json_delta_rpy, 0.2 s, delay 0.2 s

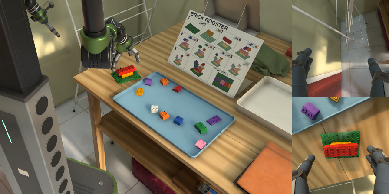R 469 -150 75, 5 0 -100, -77 64 -4, 123, tips 0 -70 146, 12 70 147, -12 70 147. L 487 281 193, 66 10 -74, -42 -78 -47, 126, tips 0 75 145, 12 -74 147, -12 -74 147. Base. Camera -657 -661 951, 71 25 -66, 36 -93 4

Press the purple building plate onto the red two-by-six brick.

{"right": {"position": {"x": -2.0, "y": -6.3, "z": 3.4}, "grip": 1.00, "thumb": {"thumb_x": 0.0, "thumb_y": 4.0, "thumb_z": 0.0}, "index": {"index_x": 0.0, "index_y": -3.9, "index_z": -0.1}, "middle": {"middle_x": 0.0, "middle_y": -4.5, "middle_z": -0.1}}}
